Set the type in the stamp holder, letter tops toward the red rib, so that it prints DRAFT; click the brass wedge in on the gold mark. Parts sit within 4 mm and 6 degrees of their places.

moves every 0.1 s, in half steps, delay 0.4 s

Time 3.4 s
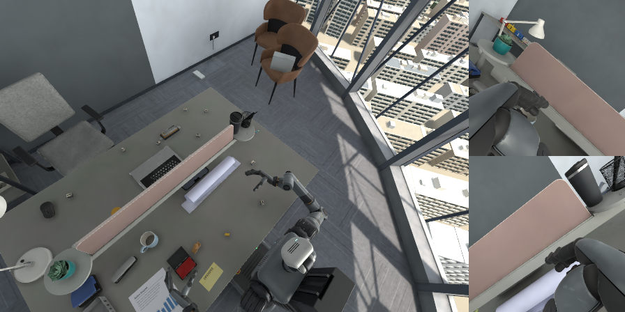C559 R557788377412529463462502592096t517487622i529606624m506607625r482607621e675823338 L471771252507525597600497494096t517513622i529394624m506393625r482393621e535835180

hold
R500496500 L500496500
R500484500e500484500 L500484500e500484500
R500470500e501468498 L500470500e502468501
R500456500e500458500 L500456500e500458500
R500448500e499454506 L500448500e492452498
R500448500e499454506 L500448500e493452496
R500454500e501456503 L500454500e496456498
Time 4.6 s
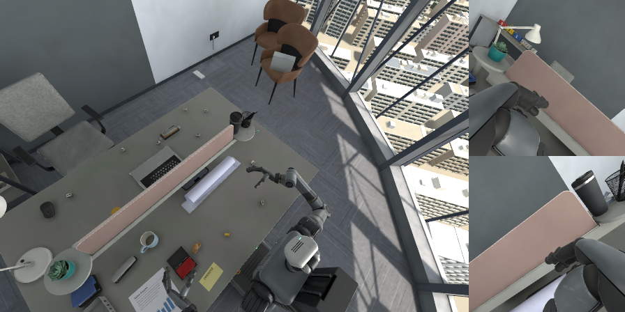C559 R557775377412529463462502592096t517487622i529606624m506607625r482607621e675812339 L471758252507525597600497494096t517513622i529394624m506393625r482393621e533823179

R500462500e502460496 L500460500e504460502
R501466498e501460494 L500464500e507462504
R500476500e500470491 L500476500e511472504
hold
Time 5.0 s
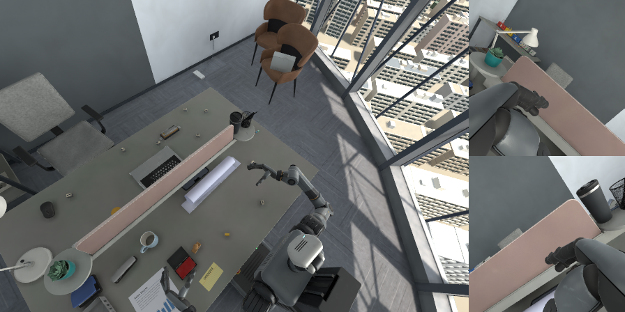C559 R557766377412529463462502592096t517487622i529606624m506607625r482607621e675803340 L471749252507525597600497494096t517513622i529394624m506393625r482393621e533814179

R500500500
L500500500
hold
hold
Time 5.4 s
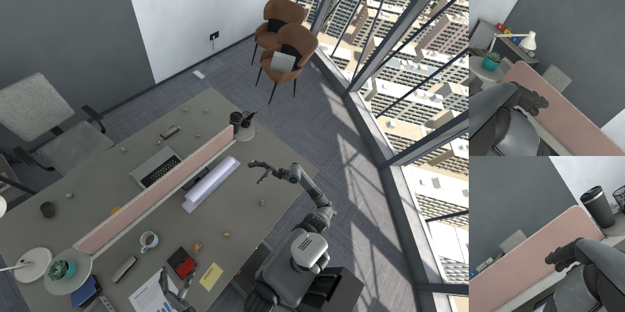C559 R557759377412529463462502592096t517487622i529606624m506607625r482607621e675795338 L471743252507525597600497494096t517513622i529394624m506393625r482393621e534806180

hold
Rm500491501r500497501
Rm500466493r502477499
Rm500445472r505443481
Ri500499500m500449457r505439456
Rm500471462r503460450
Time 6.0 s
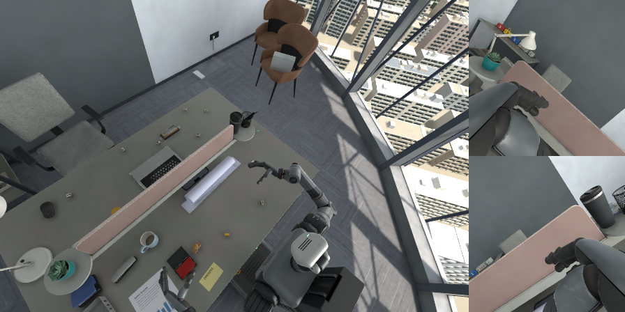C559 R557760377412529463462502592096t517487622i529606624m506607625r482607621e675795338 L471743252507525597600497494096t517513622i529394624m506393625r482393621e535806180

hold
Rm500497492r500498488
Rm500499494r500500494
hold
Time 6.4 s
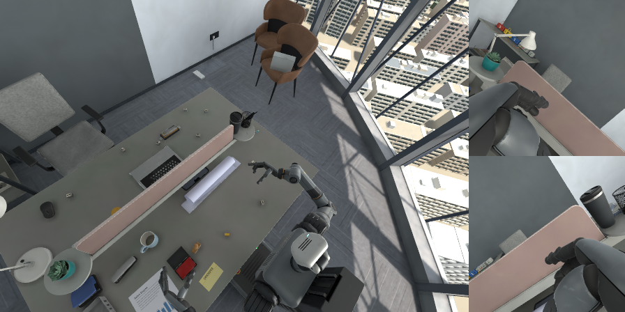C559 R557760377412529463462502592076t517487622i529606624m506553600r487553604e675795338 L471743252507525597600497494096t517513622i529394624m506393625r482393621e535806180

R499496497497498501500
R495490493493496505500
R487482486485494510500e495500509
R482472479476492514500e492498514
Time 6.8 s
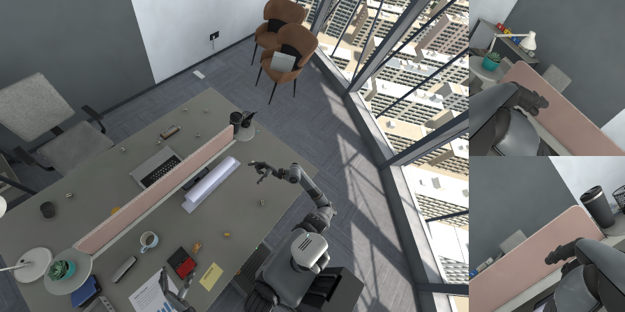C559 R557760377412529463462502592071t517487622i529605624m506543579r487540571e675795338 L471743252507525597600497494096t517513622i529394624m506393625r482393621e535806180

R481464472470488518500e489498517
R479454468462484520500e484500521
R478446465454482523500e479500523
R478440465445480525500e478500524
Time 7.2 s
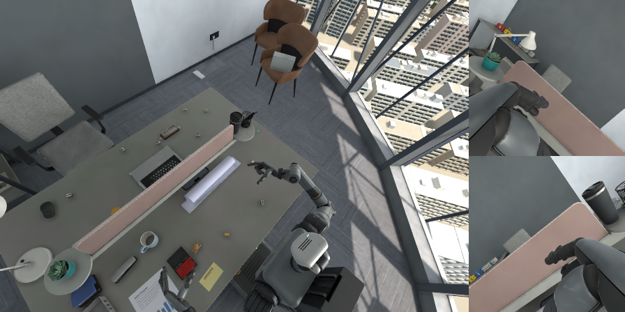C559 R556757375412523459459506591071t517487622i529605624m506543575r487540567e674795339 L471743252507525597600497494096t517513622i529394624m506393625r482393621e535806180

R480432466436476525500e473500529
R482426470430470524500e468498533
R484424475422468521500e468496533
R485422481415464518500e466494534
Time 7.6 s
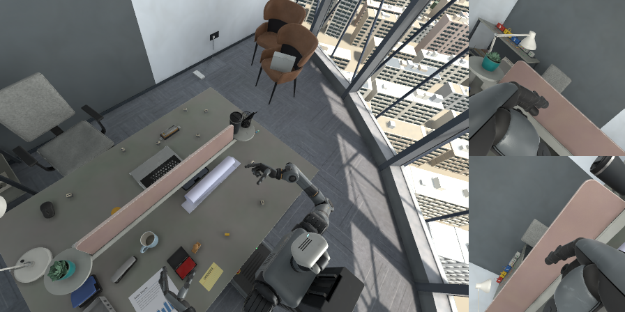C559 R551747368415497447448524582071t517487622i529605624m506543575r487540567e671795344 L471743252507525597600497494096t517513622i529394624m506393625r482393621e535806180

R483422489411460513500e462492536
R480426498405456507500e459490537
R476434507399454502500e459486537
R469444515395450495500e459484537
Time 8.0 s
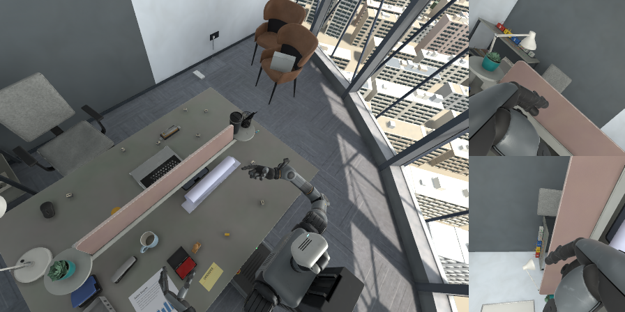C559 R547730361431454444428548550071t517487622i529605624m506543575r487540567e665794351 L471743252507525597600497494096t517513622i529394624m506393625r482393621e535806180

R460456519395446488500e458480536
R448468520391444482500e458474536
R437480520389442474500e456470535
R428494515390440467500e459468534
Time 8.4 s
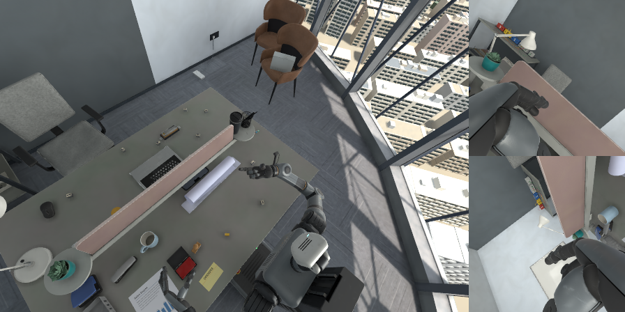C559 R544712361449418473419556485071t517487622i529605624m506543575r487540567e656791359 L471743252507525597600497494096t517513622i529394624m506393625r482393621e535806180

R423508508390442463500e459464533
R417520502390442456500e460462531
R418526496391444454500e460458528
R422526489393450451500
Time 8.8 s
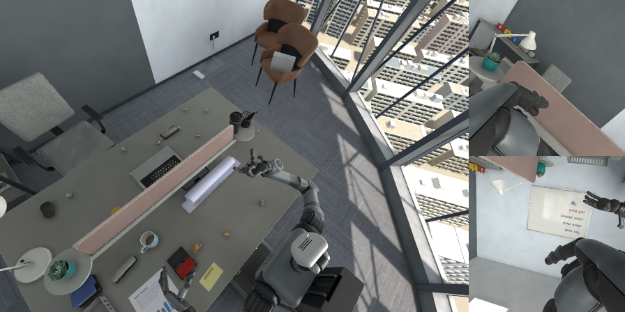C559 R534705367443419514440530426071t517487622i529605624m506543575r487540567e647786367 L471743252507525597600497494096t517513622i529394624m506393625r482393621e535806180

R426528480396454448500
R433526473399456447500
R439528462403460447500
R445528454407464445500
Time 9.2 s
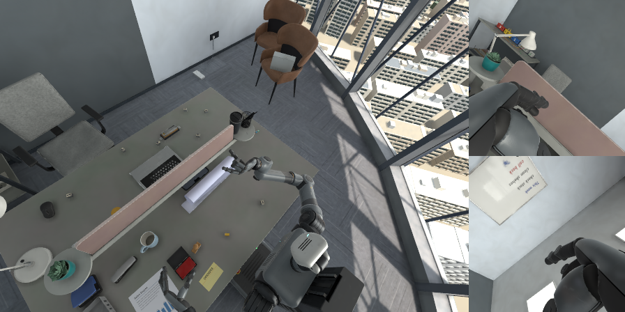C559 R514710369411469533481459410071t517487622i529605624m506543575r487540567e638777374 L471743252507525597600497494096t517513622i529394624m506393625r482393621e534806180

R454528447413466443500e462456511
R460530444419470440500e461456508
R464536444426478435500e462452507
R469542449438484430500e463450505
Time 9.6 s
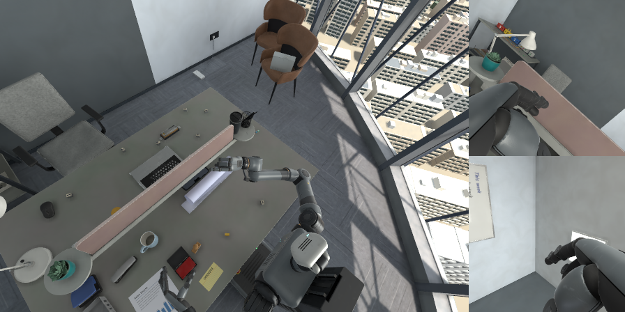C559 R498718362403522503479413456071t517487622i529605624m506543575r487540567e629768378 L471743252507525597600497494096t517513622i529394624m506393625r482393621e534806180

R475546454449490427500e464444503
R485546460463494430500e462450500
R496540466475498436500e469454499
R506534469483498443500e472454496 Le502498501
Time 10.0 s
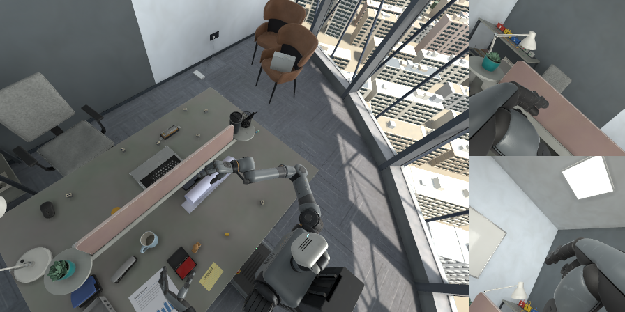C559 R489726349424551460444417503071t517487622i529605624m506543575r487540567e620758380 L471743252507525597600497494096t517513622i529394624m506393625r482393621e535806180

R512528474487498449500e478454495
R515522476488498455500e481460494
R516516479492500459500
R515512481496500466500
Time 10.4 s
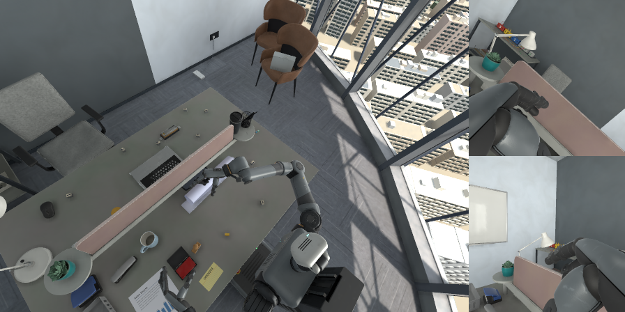C559 R487736339457566438411460520071t517487622i529605624m506543575r487540567e612748380 L471743252507525597600497494096t517513622i529394624m506393625r482393621e535806180

R515510485496500473500e485476494
R513506489497500480500e493482496
R510502494498500487500e495488497
R505502496499500493500e496492498
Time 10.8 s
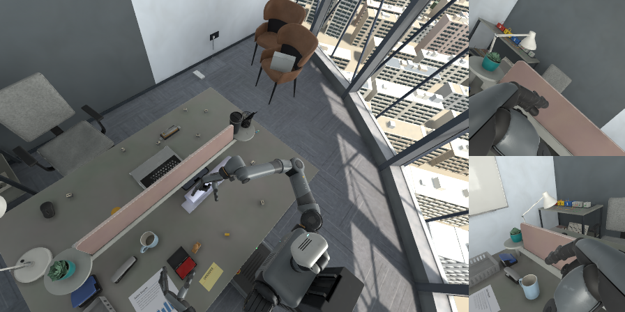C559 R490742334481570431402495521071t517487622i529605624m506543575r487540567e608739379 L471743252507525597600497494096t517513622i529394624m506393625r482393621e534806180

hold
hold
hold
B499500499
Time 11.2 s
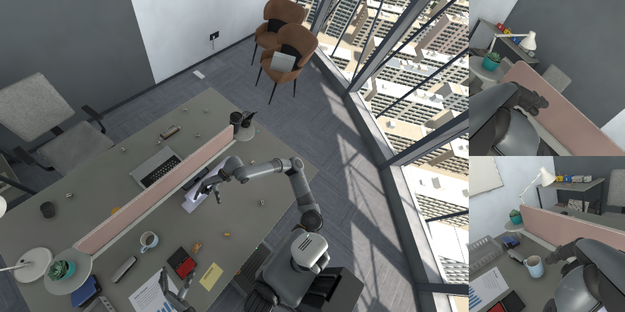C559 R493743331492570429403510521071t517487622i529605624m506543575r487540567e606736378 L471743252507525597600497494096t517513622i529394624m506393625r482393621e535806180

B491500491
R502498501 B478500478
B464501462
R514492496 L512494495 B453502450
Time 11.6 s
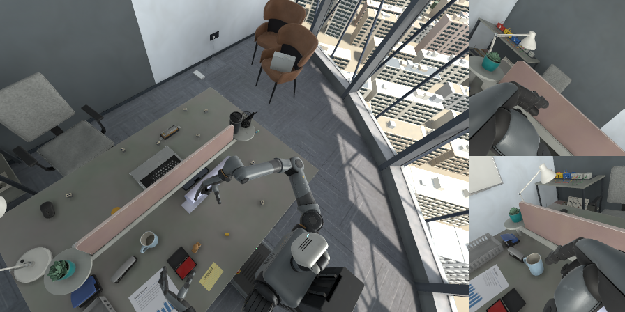C559 R493743331493571429403512521071t517487622i529605624m506543575r487540567e605735378 L471743252507525597600497494096t517513622i529394624m506393625r482393621e535806180

B444503443
L503498499 B440503441
B440503441
B444503445
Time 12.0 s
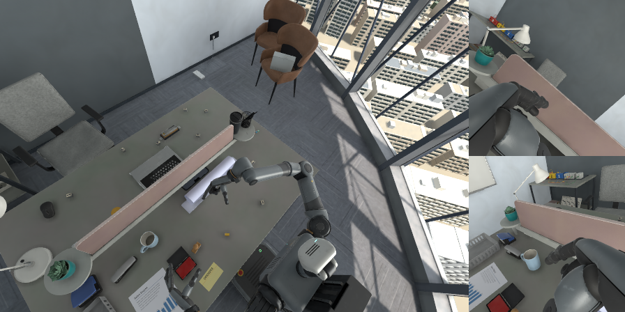C559 R503744331490570430404512526071t517487622i529605624m506543575r487540567e618735372 L476743254512525596599497488096t517513622i529394623m506393625r482393621e537806178

B452502452
B463502465
B477501479
R493504505 B491501493
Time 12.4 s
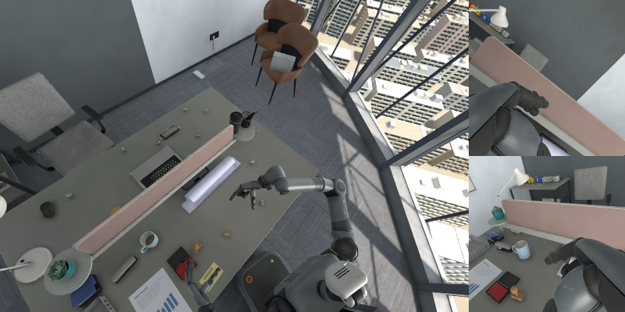C559 R541743328476571433411512545071t517487622i529605624m506543575r487540567e656735349 L499743258531525592595497469096t517513622i529394623m506393625r482393621e542806173

R491504504 L494504503
hold
hold
hold
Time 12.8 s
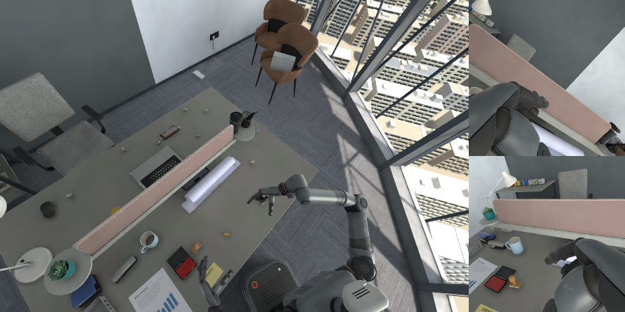C559 R559743323469571436416511553071t517487622i529605624m506543575r487540567e679735330 L511742257539525589592497460096t517513622i529394623m506393625r482393621e544806168

hold
hold
hold
hold
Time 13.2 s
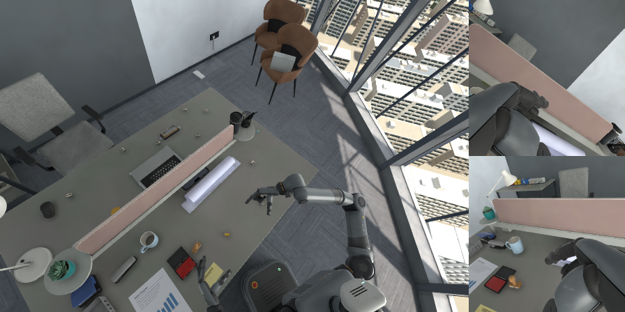C559 R557744324470570436416512553071t517487622i529605624m506543575r487540567e678735330 L509743257539525589592497460096t517513622i529394623m506393625r482393621e545806168

hold
R496510498500498500500t500503501i499492502 B500500500
R490526497501496498500t500508502i499486502
R481550494503494499500t500512502i499484501
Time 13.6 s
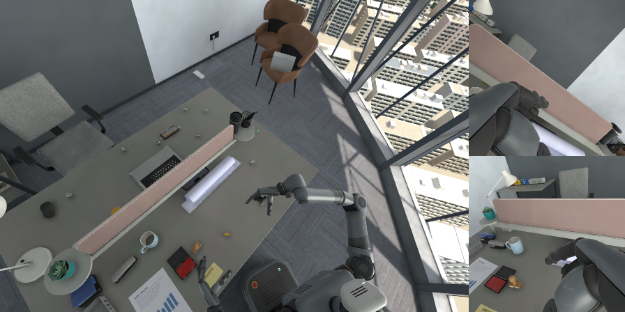C559 R557743324470571436416512553071t517487622i529605624m506543575r487540567e678735330 L509743257539525589592497460096t517513622i529394623m506393625r482393621e545806168

R473570492504492497500t500510501i499489500
R467588489504490497500t500511500i499490500
R463598489505488496500t500510500i499489500
R463604489506488497500t500510500i500495500e460536503
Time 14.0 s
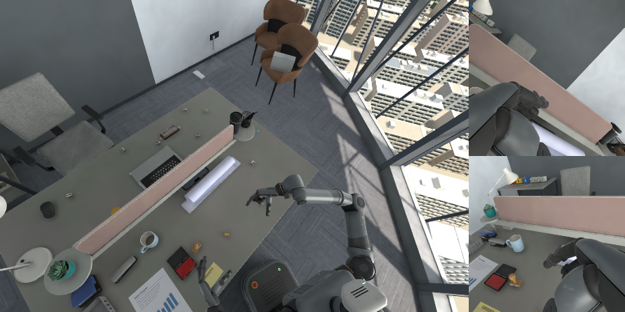C559 R556746324471571436415512552064t517490623i528598625m506543575r487540567e677736330 L510743257539525589592497460096t517513622i529394623m506393625r482393621e545806168

R465606490505488498500t500510500i500496500e464536499
R466606491505488498500t500503500i500495499
R466606491506488497500t500517498i498478496m500500498r500500498
R466604491506488497500t500500499i500499500m500501500r500501500
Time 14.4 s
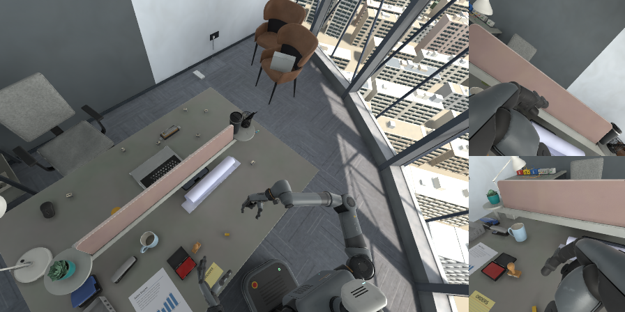C559 R549767321479574436411513544040t517505624i527581625m506543575r487540567e671744331 L510743257539525589592497460096t517513622i529394623m506393625r482393621e545806168

R467606489505488498500t500502500r500500501
R469608490505488498500r500500501e455542482
R471606491505488498500e454536480
R474594493505490498500e455536478
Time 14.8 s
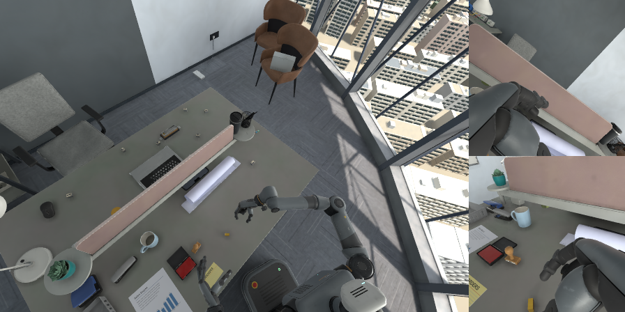C559 R541790319487577437408513536022t517517623i525568623m506543574r487540566e662753331 L509743257539525589592497460096t517513622i529394623m506393625r482393621e544806168

R479580493505492498500
R485556494505494498500
R490536497
R496516500
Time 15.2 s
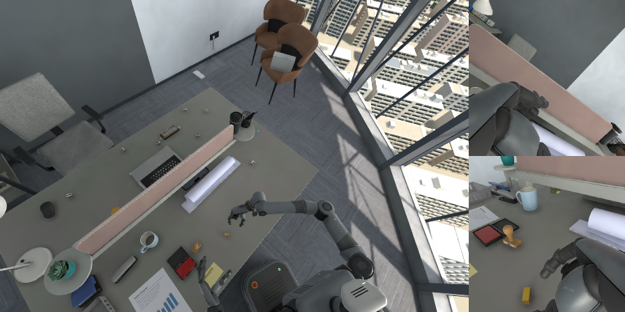C559 R535813317494579439405514528029t517515624i526577625m506544575r487540567e651762327 L509743257539525589592497460096t517513622i529394623m506393625r482393621e545806168

hold
hold
R497502494t500503500i500497500
R490508485t500506499i500495499
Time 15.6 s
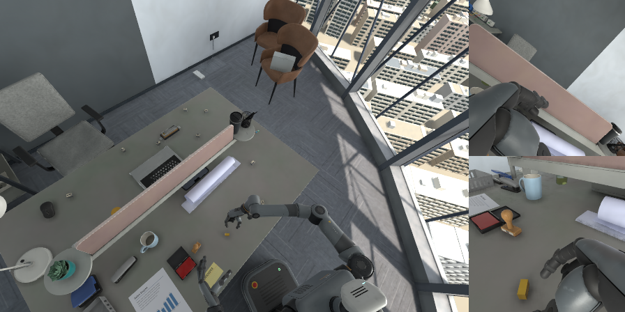C559 R532824316497581441404514524029t517515624i526577625m506544575r487540567e645768323 L509743257539525589592497460096t517513622i529394623m506393625r482393621e545806168

R480514473500502500500t501517497i499485497m500499498r500500497
R473520465500504500500t500504499i500496499m500499500r500500499
R475524466500504500500t499497501i500503501r500500501
R478526470m500500501r500500502
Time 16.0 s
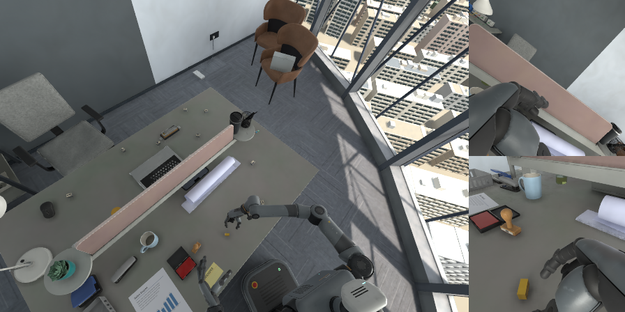C559 R532825316497581441404514525027t517517624i526576625m506544575r487540567e644768322 L510743257539525589592497460096t517513622i529394623m506393625r482393621e545806168

R485526481500502500500t500495501r500500501
R493524492
R498520499
R500512500
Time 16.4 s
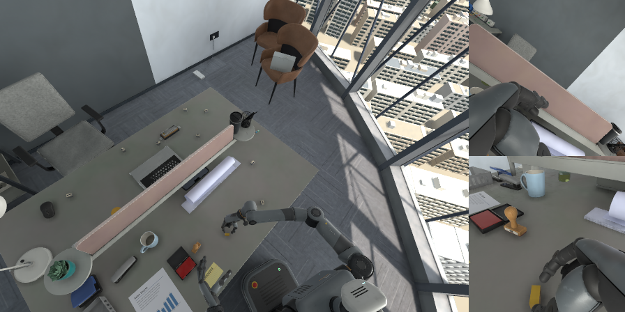C559 R526830309496581441405514526019t517522623i526572624m506543575r487540566e640770320 L509743257539525589592497460096t517513622i529394623m506393625r482393621e545806168

R500506500
hold
hold
hold
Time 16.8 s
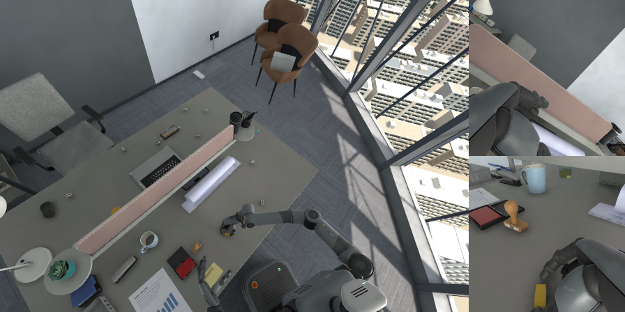C559 R525834307496581441405514527024t517519624i526574625m506543575r487540567e638773317 L509743257539525589592497460096t517513622i529394623m506393625r482393621e545806168

Rt500507500i500495500
hold
Ri500495500
Rt500502500i500494500
Rt500499500
Ri500494500
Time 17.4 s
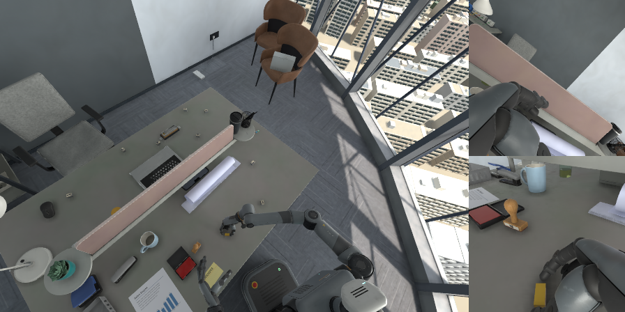C559 R525835307495581441405514527020t517522624i526572625m506543575r487540567e637773317 L509743257539525589592497460096t517513622i529394623m506393625r482393621e545806168

Rt500506499i499495499r500500499
Rt501513497i499491497m500500497r500500497
Rt502519495i499487495
Rm500500497r500500497
